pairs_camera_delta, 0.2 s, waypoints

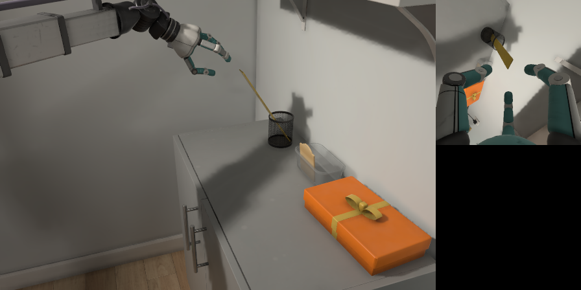R 3 -243 1105, 79 37 48, 55 -77 -31, 64, tips 0 -40 147, 35 20 147, -34 20 146. Camera 1430, -3 -87 -48

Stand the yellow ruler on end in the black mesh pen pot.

position x=-67 y=+8 z=-21 rotation rx=-0.7 ry=-1.1 rz=+2.2 grip=+1 thumb thumb_x=+0 thumb_y=-1 thumb_z=+0 index index_x=-1 index_y=+0 index_z=+0 middle middle_x=+1 middle_y=+0 middle_z=+0
